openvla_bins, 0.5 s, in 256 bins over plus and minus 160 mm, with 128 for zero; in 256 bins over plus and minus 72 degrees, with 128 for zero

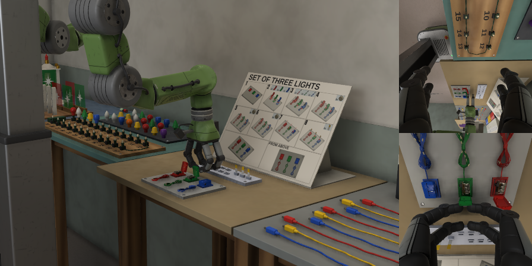R 14 106 1672, 5 97 24, -61 -16 78, 5, tips 18 -11 131, 18 10 131, -18 10 131, -18 -10 130. L -264 -131 1946, 21 97 -10, 82 -12 56, 126, tips 18 74 147, 18 -74 147, -18 -74 147, -18 74 147. Base. Camera 489, 0 -98 -21

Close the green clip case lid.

109 140 116 128 128 128 10 128 128 128 128 128 128 128 128 128 128 128 128 128 128 128 128 128 128 255 128 128 128 128 128 128 128 128 128 128 128 128 128 128 128
